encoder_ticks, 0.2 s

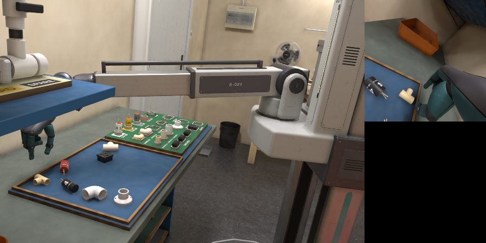R joints -13 85 291 31 -63 -58, 831 284 906, -3 1 -100, 47 89 -1, 19, tips 16 21 122, 15 74 123, 7 36 87, -8 31 78, -18 32 70. Torso joints 678. Base. Camera 383 1162 1337, 2 -95 -30, -99 -5 11
1898,3012,291,2406,1327,1393,19,16,21,122,15,74,123,7,36,87,-8,31,78,-18,32,70,678,0,0,2048

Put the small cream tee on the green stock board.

1890,2986,296,2407,1362,1371,19,16,22,122,15,74,123,7,36,87,-8,31,78,-18,33,70,678,0,0,2048
